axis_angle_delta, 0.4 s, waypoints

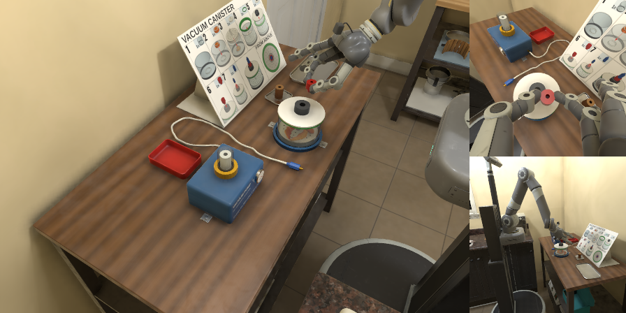R 496 -90 174, 52 50 -70, 73 -68 5, 20, tips 0 -24 175, 30 98 175, 0 20 177, -30 99 175. Base. Camera 246 751 776, 35 -59 -73, -86 -51 0

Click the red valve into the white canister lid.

position: 0.4 3.5 -0.6; rotation: 0.03 -0.01 1.00 5.9; gripper: 0.5; thumb: 0.0 2.2 -1.0; index: 0.0 0.0 0.0; middle: 0.0 -3.3 -1.6; ring: 0.0 0.0 0.0
base: 0.0 0.0 0.0
